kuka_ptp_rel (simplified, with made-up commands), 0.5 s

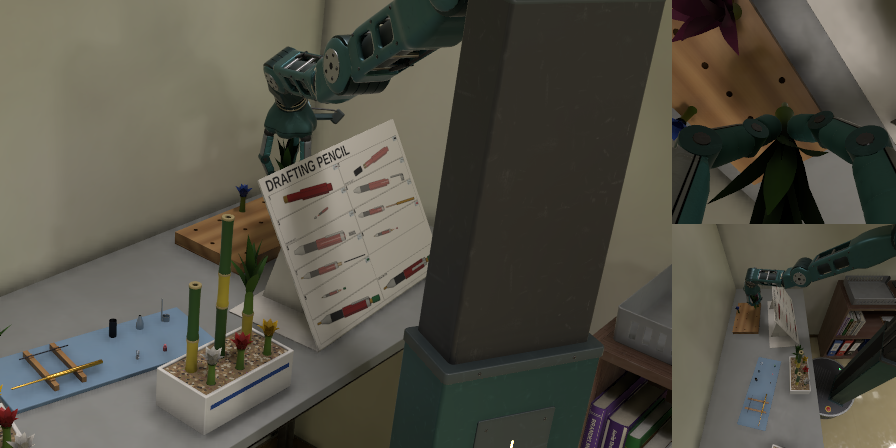R joints -2 47 31 -32 -49 -127, 656 -23 157, 0 0 -100, -81 59 0, 8, tips 0 -11 152, 10 6 152, -11 7 153. Torso joints 834. Base. Camera -1099 755 988, 80 -41 -43, -41 -91 10

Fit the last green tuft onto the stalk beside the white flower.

PTP_REL {A1 -1.69, A2 -5.84, A3 13.89, A4 3.15, A5 -7.89, A6 -4.82}
GRIP(0.0)
